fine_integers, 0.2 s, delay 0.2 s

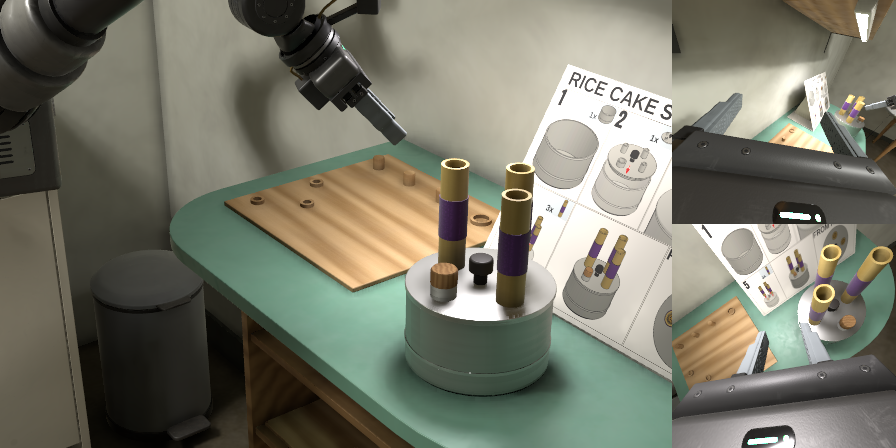R 502 -312 261, 66 -9 -75, -13 -99 0, 46. L 539 192 361, 75 -66 -7, -66 -75 -3, 110. Camera 55 -1461 734, 28 85 -44, 95 -32 -1
50240,-31197,26133,28836,-1876,10966,4564,53853,19214,36068,18760,-7393,17672,11000

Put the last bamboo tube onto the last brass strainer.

done
